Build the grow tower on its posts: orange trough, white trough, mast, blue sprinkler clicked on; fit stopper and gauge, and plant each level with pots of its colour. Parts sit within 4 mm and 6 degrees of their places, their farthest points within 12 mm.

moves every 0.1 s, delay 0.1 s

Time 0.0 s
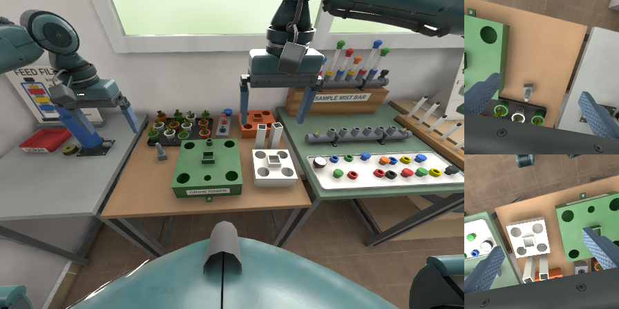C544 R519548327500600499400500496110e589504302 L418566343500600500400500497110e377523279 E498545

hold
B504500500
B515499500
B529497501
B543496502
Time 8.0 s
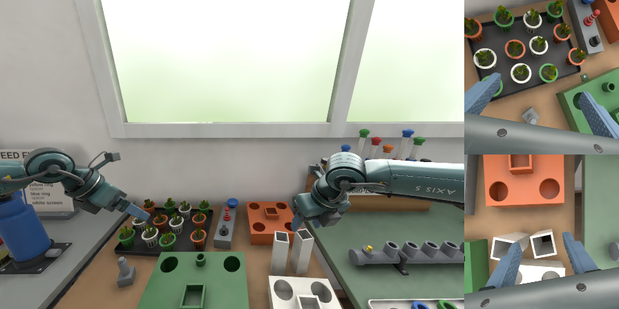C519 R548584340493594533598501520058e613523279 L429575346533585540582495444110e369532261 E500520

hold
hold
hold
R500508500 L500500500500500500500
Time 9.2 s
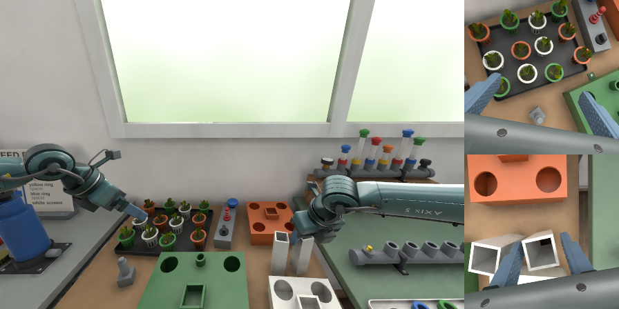C519 R548596340493594533598500519047e613528281 L428574346529586542582500443110e369531261 E500520

R500500500500500500462
hold
R500499499e498495500
R500491498e499493498
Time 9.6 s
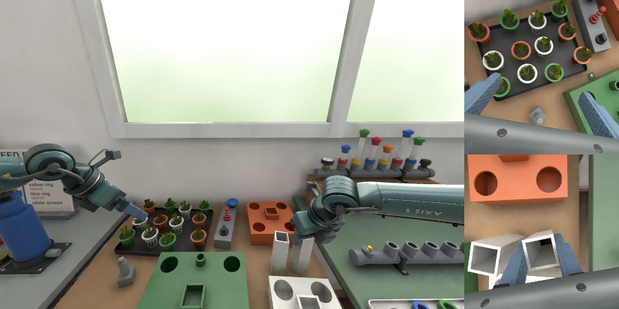C519 R548596340493594533598500520036e613528281 L428574346529586542582500443110e369531261 E500520

R499482495500501500500
R498472487500502500500 L500500500
R495466478500503500500
R489464472500504500500
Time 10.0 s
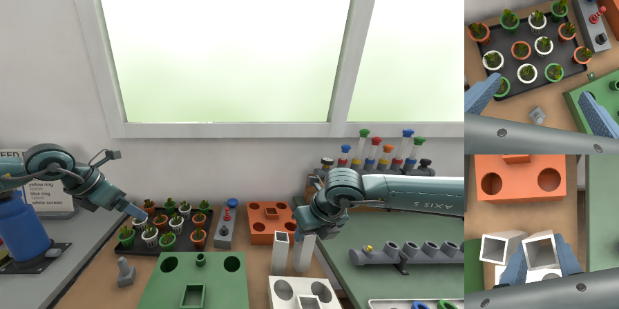C519 R548589337494594533598500518035e614525279 L428574346529586542582500443110e369531261 E500520

R482467469500504500500
R471474471499504500500e484476506
R462481474499503500500e473472515
R455485480500503499500
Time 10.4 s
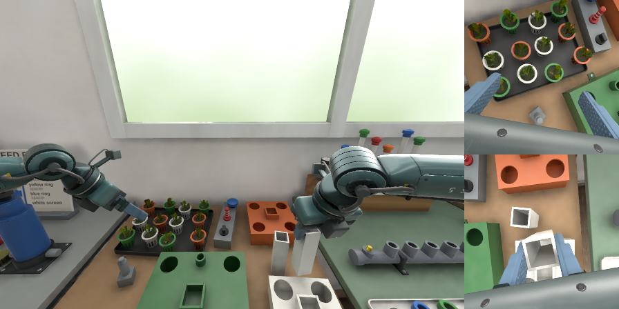C519 R540575324495594534599500512035e611517278 L428574347529586542582500443110e369531261 E500520

R452488484500503500500
R450490487500503501500
R450491489500503501500
R450494490500502500500e449482516
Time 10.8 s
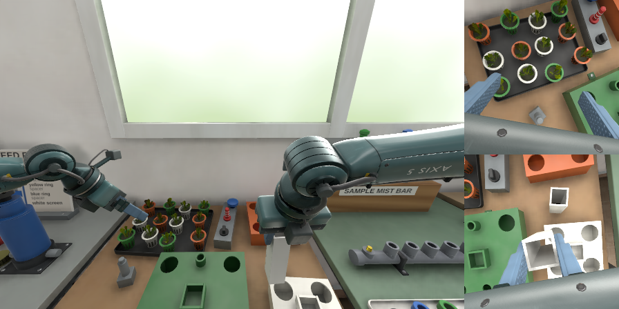C519 R519569317498594534600500507035e594506288 L428574346529586542582500443110e369531261 E500520

R450497491500502500500e448485513
R449499491500502501500e447490511
R450501491500502501500
R454503492500502500500
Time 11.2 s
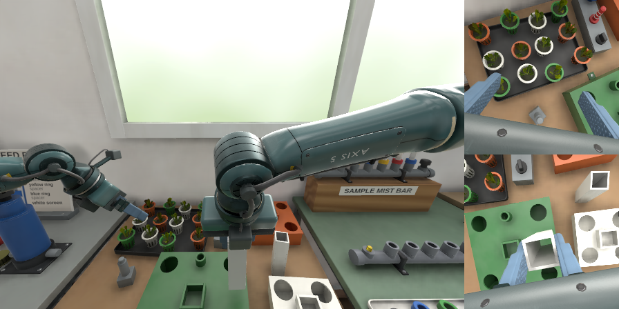C519 R497568313499594534600500504035e571500294 L428574346529586542582500443110e369531261 E500520

R459503493500502500500
R469503494
R479502496500501501500
R489500498
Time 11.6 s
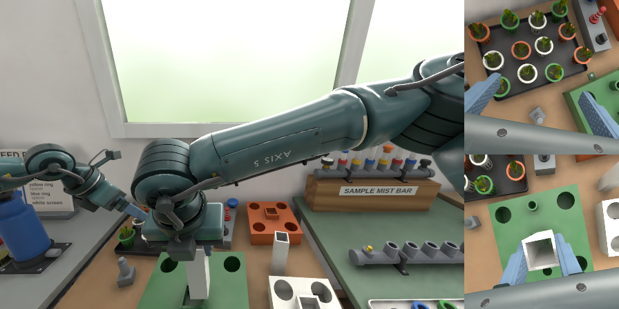C519 R479569310501594534600499501035e552499296 L428574346529586542582500443110e369531261 E500520

hold
hold
R501500500
hold
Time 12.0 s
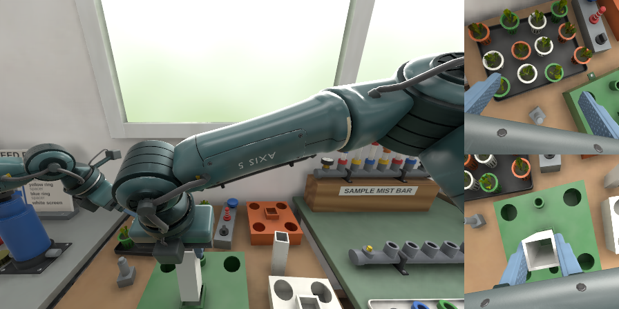C519 R476569309500594534600500500035e549499296 L428574346529586542582500443110e369531261 E500520

hold
R500506500
R500511500
R500513500501499500500
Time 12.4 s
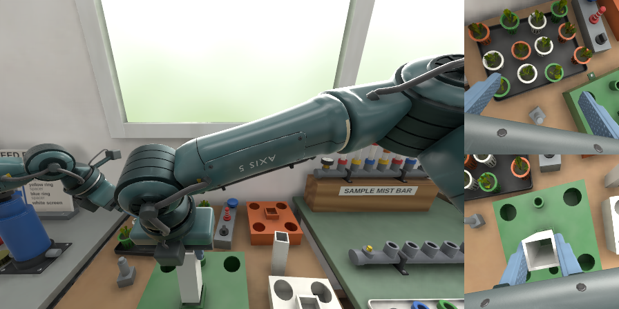C519 R477571309500594534600500500035e549500296 L428574346529586542582500443110e369531261 E500520

R501512500
R501512500500500500500
R500514501
R500515501
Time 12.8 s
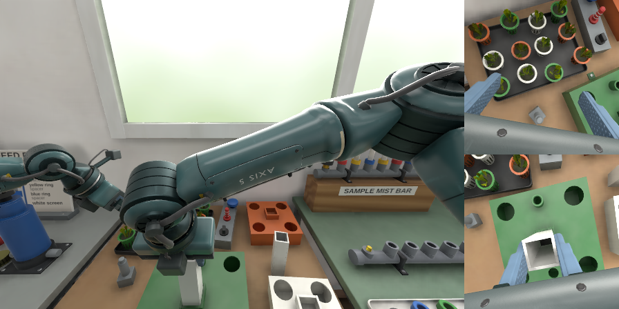C519 R477575309500594534600500501035e548501297 L428574347529586542582500443110e369531262 E500520

R500515502
R500515502499500500500
R500516503
R500517503
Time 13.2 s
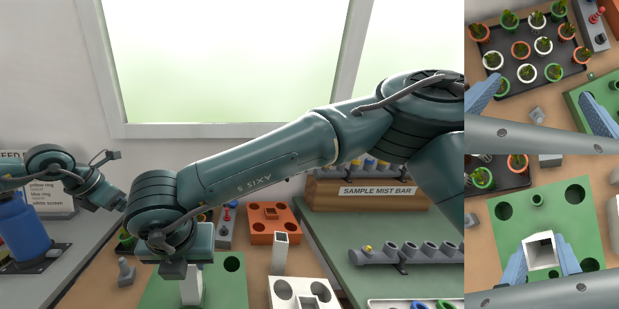C519 R476578310500594534600500501035e547503299 L428574347529586542582500443110e369531262 E500520

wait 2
R500516503
R500509502
R500502501500500500500
R500501500
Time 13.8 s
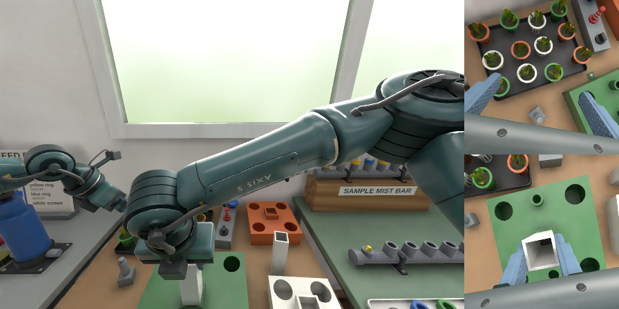C519 R477577309500594534600500501035e548503298 L428574347529586542582500443110e369531262 E500520

hold
hold
hold
R500500500500500500523
